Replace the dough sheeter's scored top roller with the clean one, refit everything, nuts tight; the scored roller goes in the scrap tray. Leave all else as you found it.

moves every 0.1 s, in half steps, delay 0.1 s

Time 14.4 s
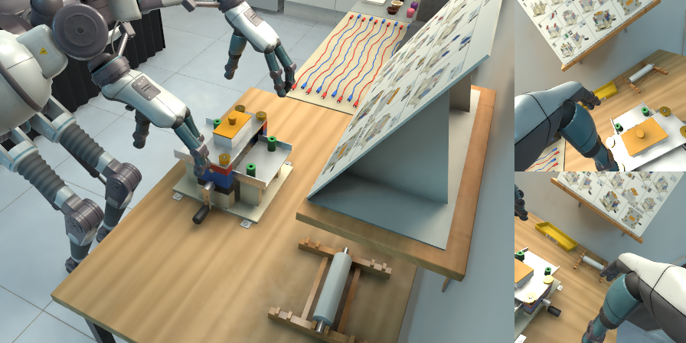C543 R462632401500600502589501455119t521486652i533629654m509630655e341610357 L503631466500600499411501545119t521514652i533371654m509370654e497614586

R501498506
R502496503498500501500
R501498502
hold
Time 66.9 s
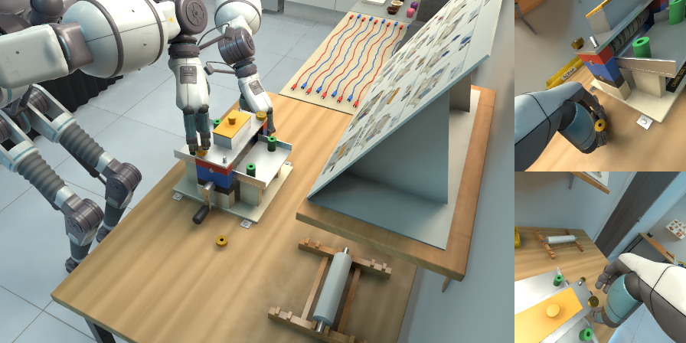C543 R471651437500600500507500400042t521527653i534589654m509589654e391582383 L503696500499600500437499578021t521463652i535420654m508423654e479618634

Lt501508501i499493500m501491500
hold
Lt500501500
R500504500 L502496499
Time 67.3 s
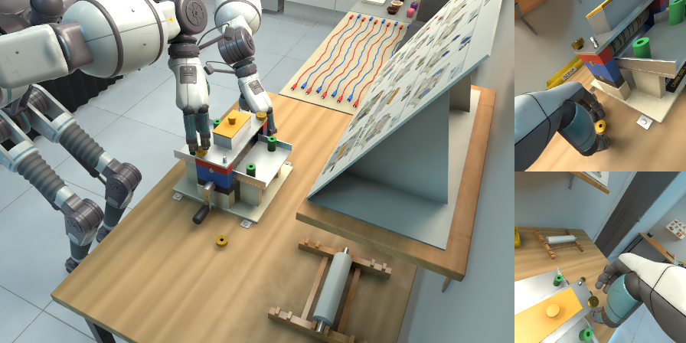C543 R471651437500600500507500400042t521527653i534589654m509589654e391582383 L503696500499600500437499578039t521472653i534412654m509412654e479618634

R499512498 L500478500e499488503
R499522498 L499456498500502500500t500502500i500498500m500498500e495478503
R499532498 L500428493499506498500e493468504
R499534498t500502500i500498500m500498500 L502410487500514500500i500499500e494462501
